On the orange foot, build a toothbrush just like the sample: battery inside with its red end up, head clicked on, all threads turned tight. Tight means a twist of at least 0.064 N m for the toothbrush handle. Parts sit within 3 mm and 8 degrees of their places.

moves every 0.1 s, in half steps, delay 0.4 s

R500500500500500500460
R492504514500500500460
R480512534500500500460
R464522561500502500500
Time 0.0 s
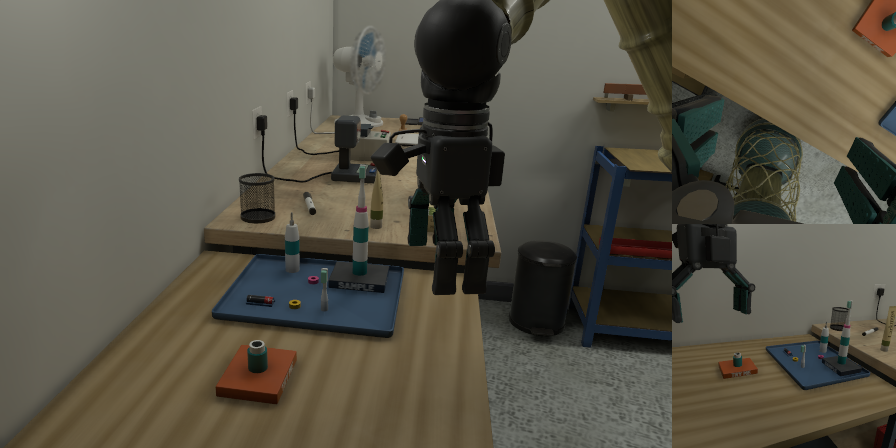C520 R531564388500600499492501600112e598466481

R448532585500506500500e481518552
R440538598500508500460e478524559
R438540605500510500460e482526558
R438540605500510500474e483526554
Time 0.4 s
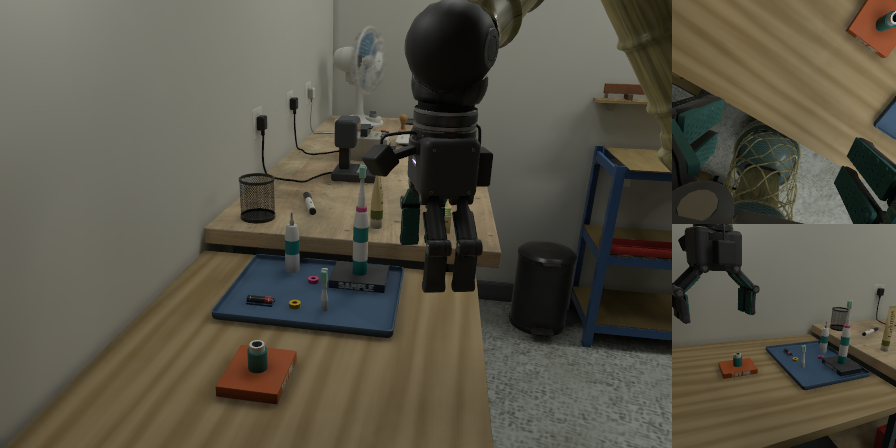C520 R528565393500600499492501600111e598467483

R438538605502510502500e481526552
R438540605502510502500
R438542605502510502500
R440542604500510500500e480534546
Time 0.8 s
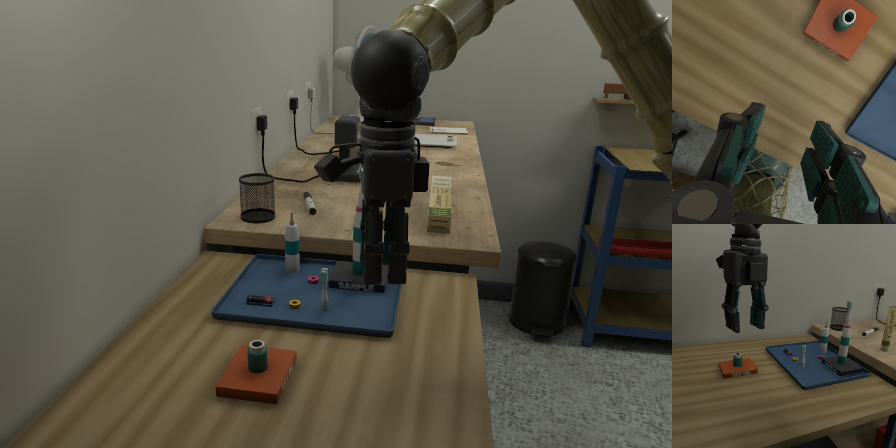C520 R515574415501600499498501600040e594471495

R438542605500510500500e478538549
R438546605502510502500e477538543
R439548602502510502500e476538539
R443550600502510502500e476540537
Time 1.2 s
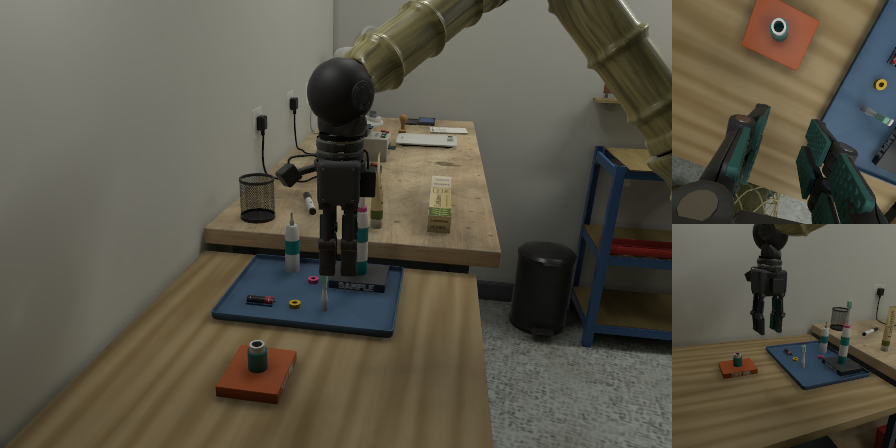C520 R501583438500600499506501600040e589478506

R442554598502510502500e473544533
R447562591500508502500
R453570578500506502500
R469564552
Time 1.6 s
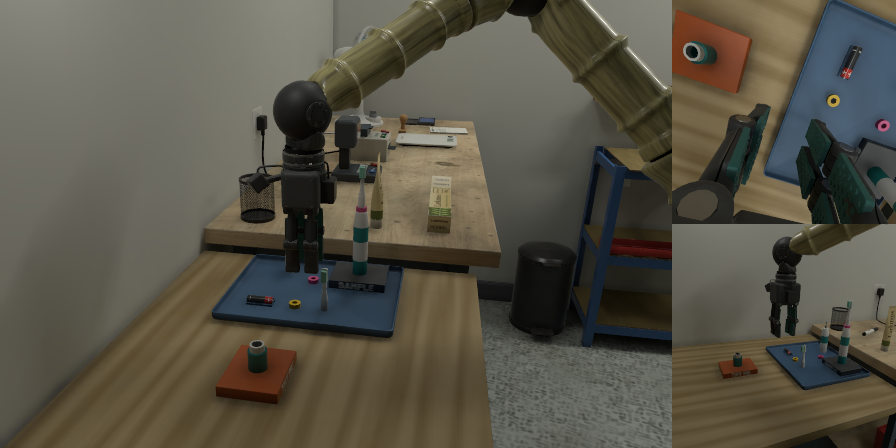C520 R488593461501600499513500599040e584487517

R486550523
R496530503
R500512498
R500502498
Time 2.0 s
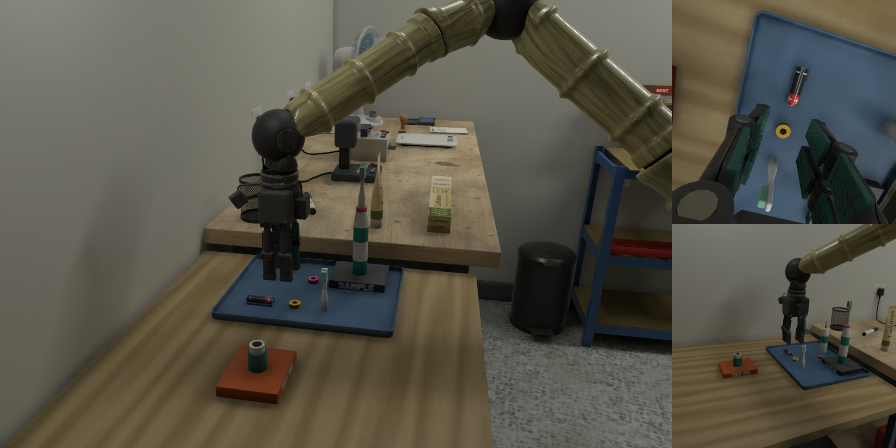C520 R477607480500600499519500598040e578497524

hold
hold
hold
hold
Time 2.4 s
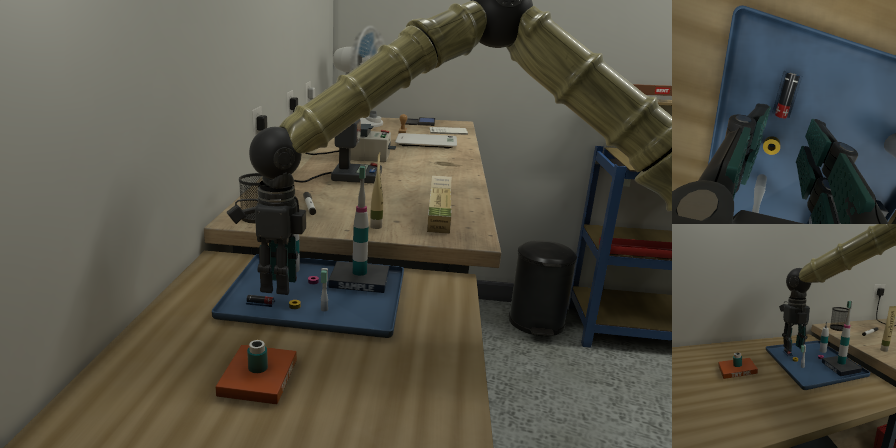C520 R476613482500600500519500598040e575500524

hold
R502498498
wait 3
R495510495500500500484
R492520489500498500500
R494526491e486518499
R499526496
R502522502
